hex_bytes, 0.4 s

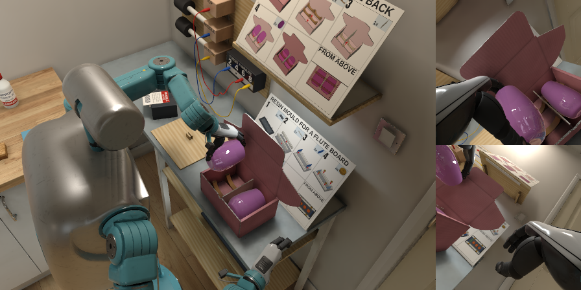R 208 1068 539, 53 64 55, 45 -77 46, 32, tips 15 23 124, 21 70 125, 4 70 125. L 43 973 844, -3 100 -3, -86 -4 -52, 96, tips 16 19 119, 21 -115 119, 4 -107 125. Base. Camera 1204, 1 74 67, 100 -2 0

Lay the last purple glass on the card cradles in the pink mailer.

800800800800800800A9C8008008008008008008008008008C777AA068587D6753000800800800800800800800800800800800800
